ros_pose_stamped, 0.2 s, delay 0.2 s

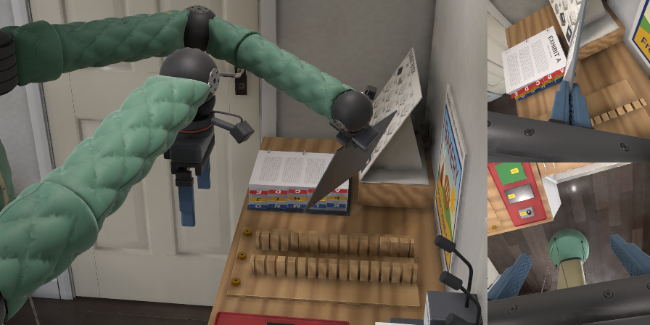R 625 -146 488, 0 0 -100, 0 -100 0, 110. L 875 485 303, 4 72 -69, 79 -45 -42, 3. Base. Camera 869 -1155 1081, -14 88 -46, 99 15 -2
right_pose: {position: {x: 0.6250, y: -0.1462, z: 0.4879}, orientation: {x: 1.000, y: 0.000, z: -0.001, w: 0.001}}
right_gripper: {position: 0.1100}
left_pose: {position: {x: 0.8750, y: 0.4853, z: 0.3034}, orientation: {x: -0.830, y: -0.395, z: -0.190, w: 0.345}}
left_gripper: {position: 0.0026}
base: {forward: 0.0000, left: 0.0000, turn_left: 0.000}

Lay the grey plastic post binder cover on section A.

right_pose: {position: {x: 0.6250, y: -0.1456, z: 0.4878}, orientation: {x: 1.000, y: 0.000, z: -0.001, w: 0.001}}
left_pose: {position: {x: 0.7857, y: 0.5684, z: 0.2659}, orientation: {x: -0.860, y: -0.182, z: -0.179, w: 0.442}}
left_gripper: {position: 0.0005}
base: {forward: -0.0001, left: 0.0000, turn_left: 0.000}
